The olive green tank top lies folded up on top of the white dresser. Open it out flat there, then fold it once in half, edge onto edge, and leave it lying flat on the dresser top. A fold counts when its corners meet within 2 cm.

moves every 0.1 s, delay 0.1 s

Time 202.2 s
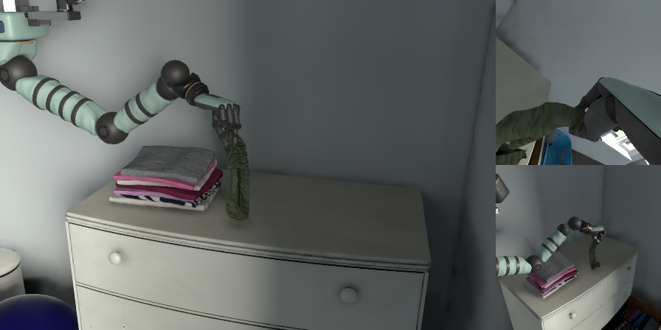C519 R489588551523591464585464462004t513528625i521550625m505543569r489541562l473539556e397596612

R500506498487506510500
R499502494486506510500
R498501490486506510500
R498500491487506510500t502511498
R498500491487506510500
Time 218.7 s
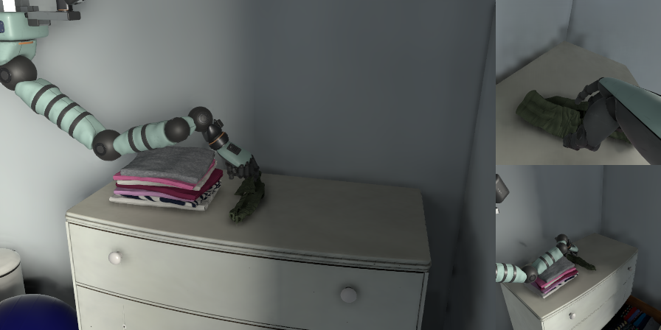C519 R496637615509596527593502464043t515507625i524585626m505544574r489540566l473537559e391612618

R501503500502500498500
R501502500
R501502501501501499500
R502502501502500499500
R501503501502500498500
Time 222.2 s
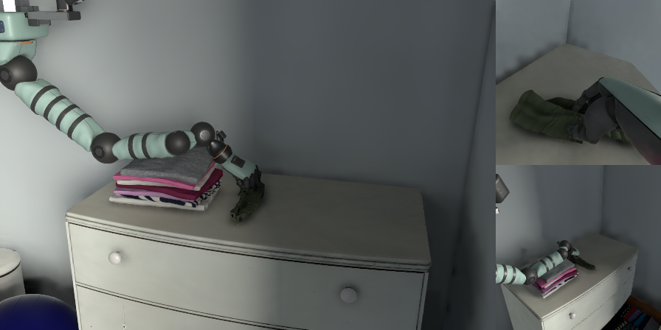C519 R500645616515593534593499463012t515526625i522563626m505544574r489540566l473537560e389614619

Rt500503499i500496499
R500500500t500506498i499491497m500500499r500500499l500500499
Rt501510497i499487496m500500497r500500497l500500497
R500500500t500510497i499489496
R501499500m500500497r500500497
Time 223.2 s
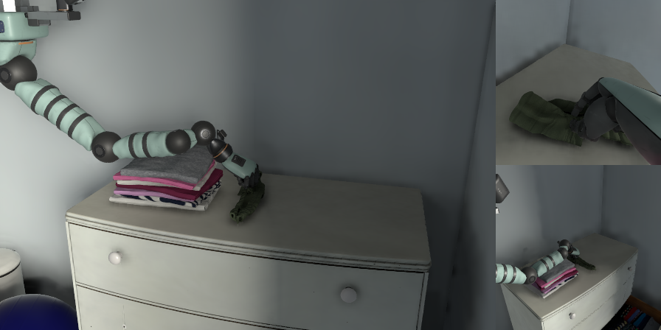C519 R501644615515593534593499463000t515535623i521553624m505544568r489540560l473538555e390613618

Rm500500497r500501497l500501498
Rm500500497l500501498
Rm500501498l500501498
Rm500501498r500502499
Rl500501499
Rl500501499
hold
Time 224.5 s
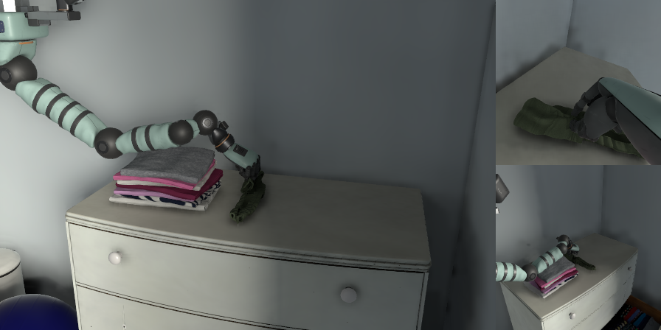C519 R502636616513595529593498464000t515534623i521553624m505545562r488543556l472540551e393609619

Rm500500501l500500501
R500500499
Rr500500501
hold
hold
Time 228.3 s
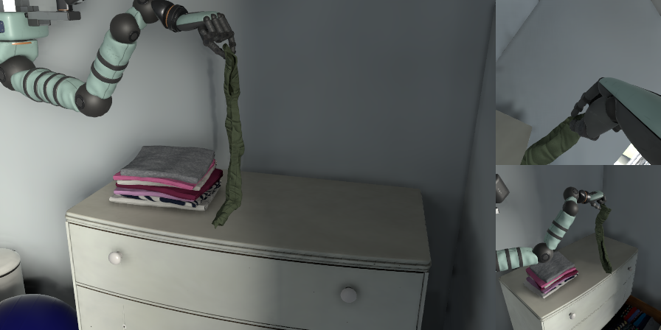C519 R486532553555580475573440467000t515534624i521554625m505544568r489541561l473539554e392569588

hold
hold
hold
hold
hold
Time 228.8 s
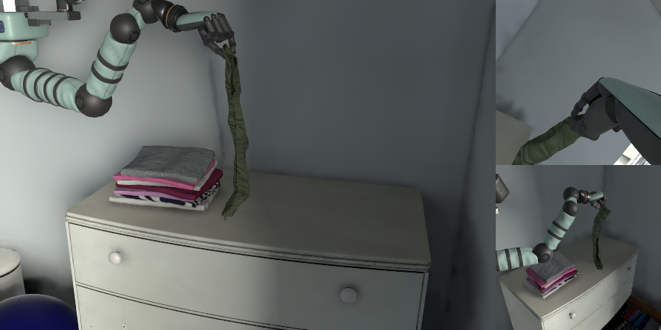C519 R486532553555580475573440467000t515534624i521554625m505544568r489541561l473539554e392569588

hold
hold
hold
hold
hold
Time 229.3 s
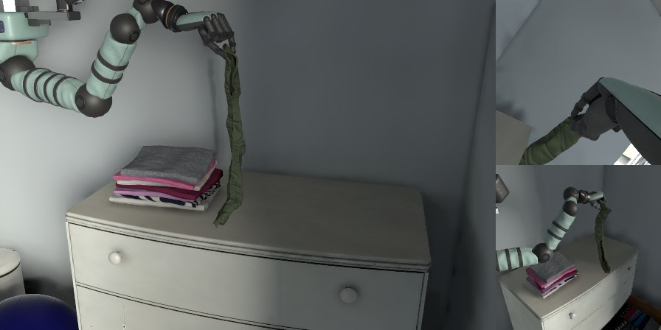C519 R486532553555580475573440467000t515534624i521554625m505544568r489541561l473539554e392569588

hold
hold
hold
hold
hold
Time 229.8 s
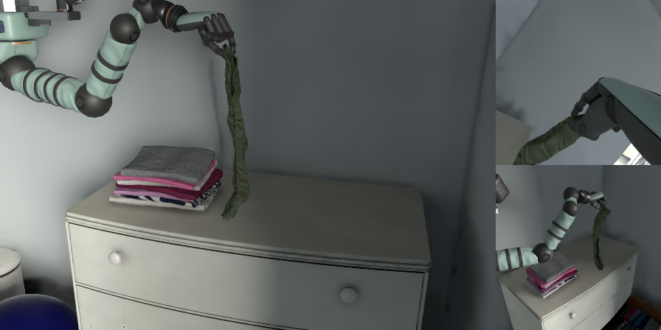C519 R486532553555580475573440467000t515534624i521554625m505544568r489541561l473539554e392569588

hold
hold
hold
hold
hold
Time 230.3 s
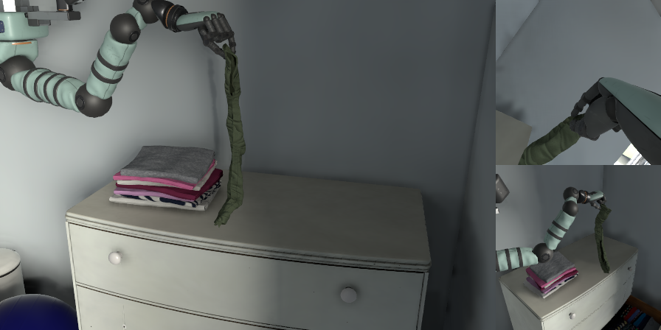C519 R486532553555580475573440467000t515534624i521554625m505544568r489541561l473539554e392569588

hold
hold
hold
hold
hold
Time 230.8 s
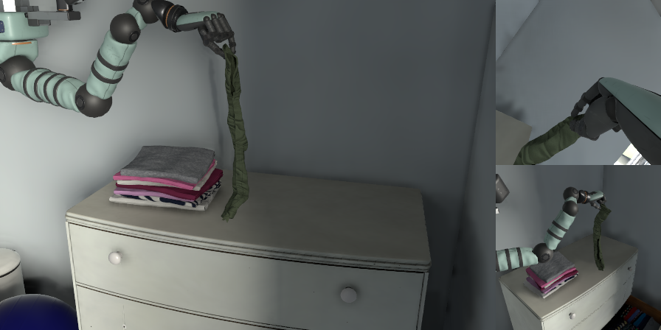C519 R486532553555580475573440467000t515534624i521554625m505544568r489541561l473539554e392569588

hold
hold
hold
hold
hold
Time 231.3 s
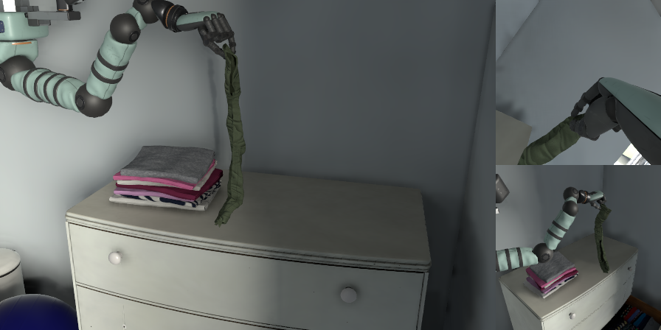C519 R486532553555580475573440467000t515534624i521554625m505544568r489541561l473539554e392569588

hold
hold
hold
hold
hold
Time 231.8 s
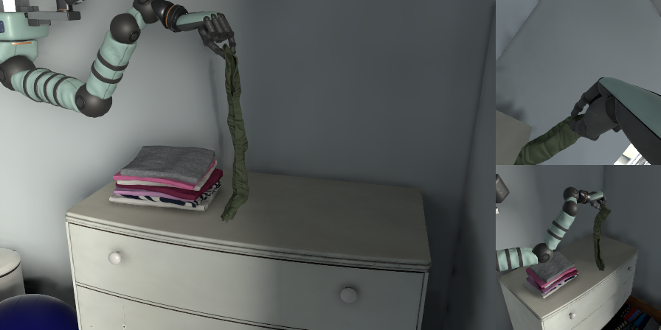C519 R486532553555580475573440467000t515534624i521554625m505544568r489541561l473539554e392569588

hold
hold
hold
hold
hold
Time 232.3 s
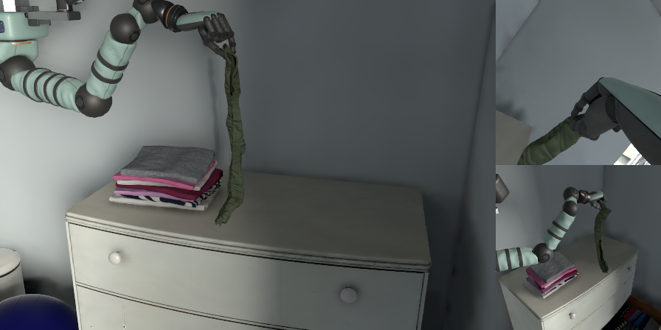C519 R486532553555580475573440467000t515534624i521554625m505544568r489541561l473539554e392569588

hold
hold
hold
hold
hold
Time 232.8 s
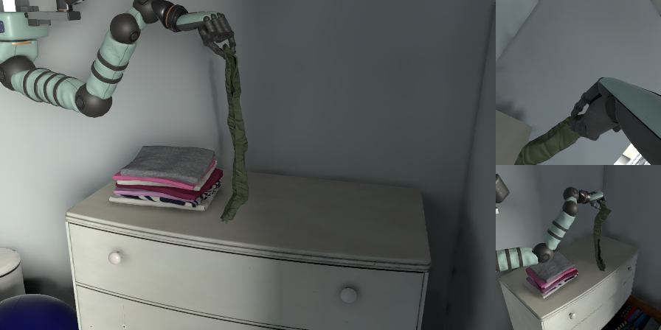C519 R486532553555580475573440467000t515534624i521554625m505544568r489541561l473539554e392569588

hold
hold
hold
hold
hold
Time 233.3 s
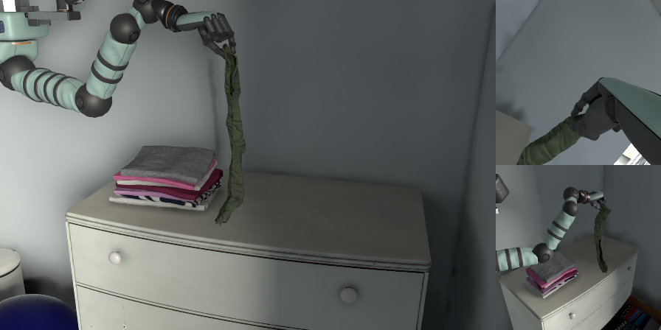C519 R486532553555580475573440467000t515534624i521554625m505544568r489541561l473539554e392569588

hold
hold
hold
hold
hold
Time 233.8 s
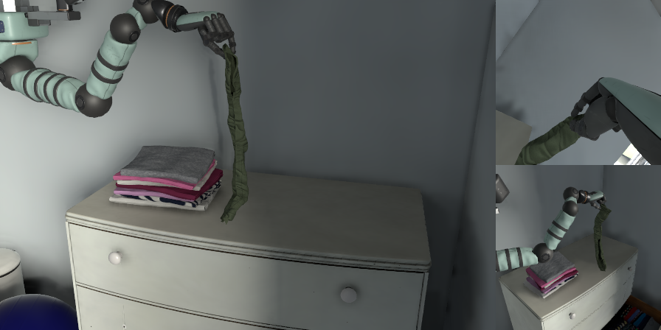C519 R486532553555580475573440467000t515534624i521554625m505544568r489541561l473539554e392569588

hold
hold
hold
hold
hold
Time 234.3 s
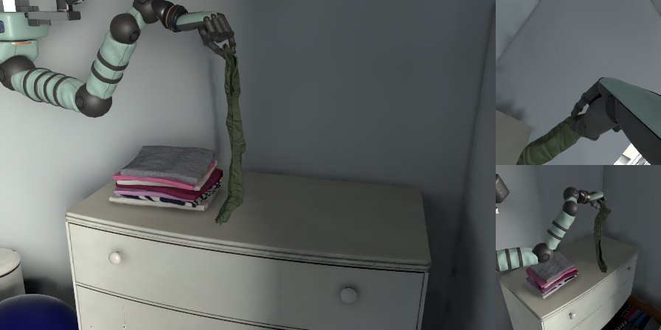C519 R486532553555580475573440467000t515534624i521554625m505544568r489541561l473539554e392569588

hold
hold
hold
hold
hold
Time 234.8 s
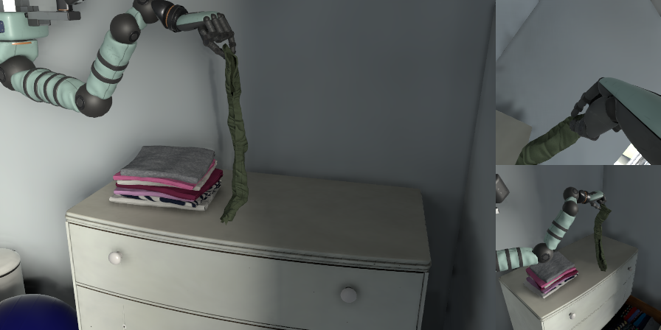C519 R486532553555580475573440467000t515534624i521554625m505544568r489541561l473539554e392569588

hold
hold
hold
hold
hold
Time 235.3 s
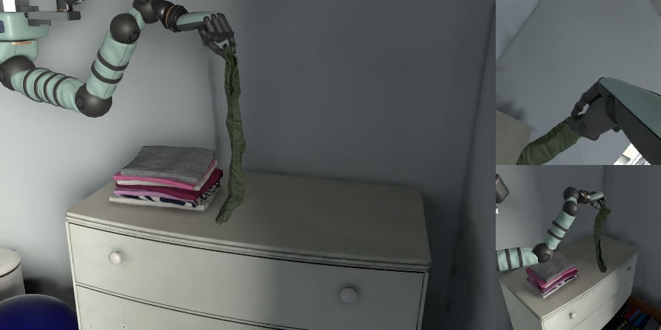C519 R486532553555580475573440467000t515534624i521554625m505544568r489541561l473539554e392569588

hold
hold
hold
hold
hold
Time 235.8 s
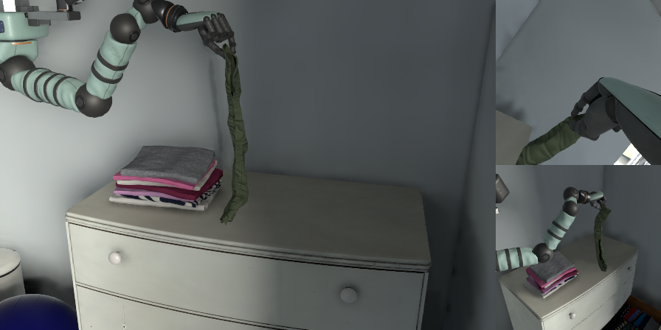C519 R486532553555580475573440467000t515534624i521554625m505544568r489541561l473539554e392569588

hold
hold
hold
hold
hold
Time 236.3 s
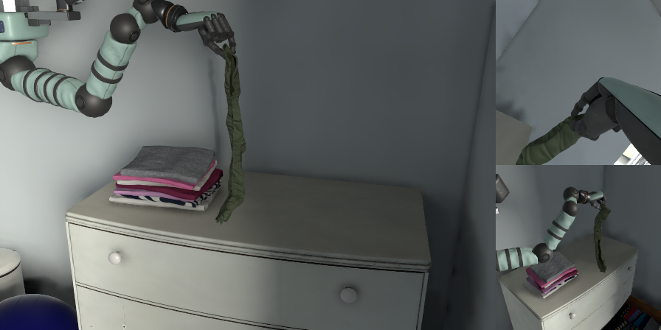C519 R486532553555580475573440467000t515534624i521554625m505544568r489541561l473539554e392569588

hold
hold
hold
hold
hold
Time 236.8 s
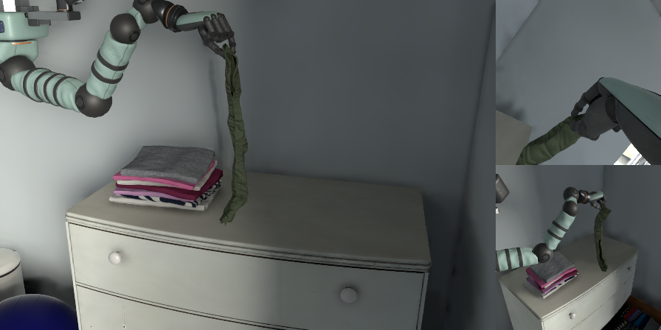C519 R486532553555580475573440467000t515534624i521554625m505544568r489541561l473539554e392569588

hold
hold
hold
hold
hold
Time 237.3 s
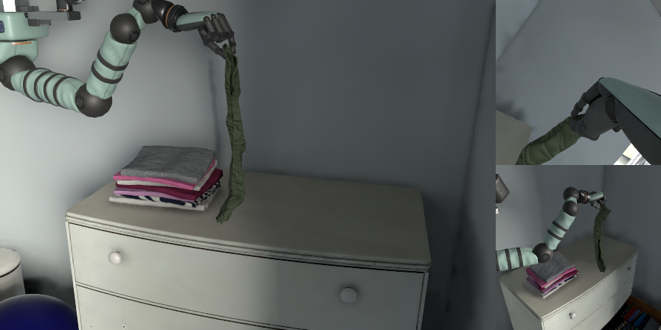C519 R486532553555580475573440467000t515534624i521554625m505544568r489541561l473539554e392569588

hold
hold
hold
hold
hold
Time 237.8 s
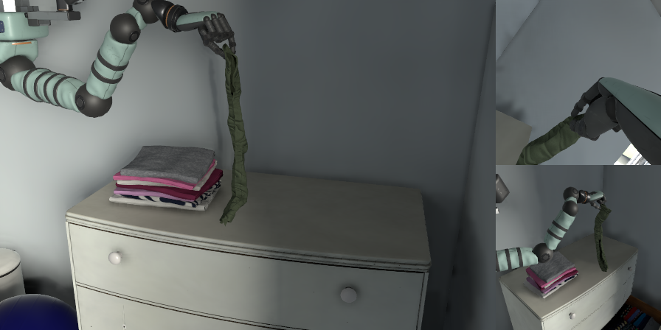C519 R486532553555580475573440467000t515534624i521554625m505544568r489541561l473539554e392569588

hold
hold
hold
hold
hold
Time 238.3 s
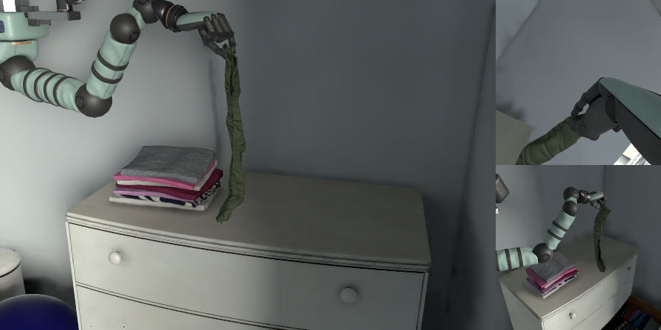C519 R486532553555580475573440467000t515534624i521554625m505544568r489541561l473539554e392569588

hold
hold
hold
hold
hold
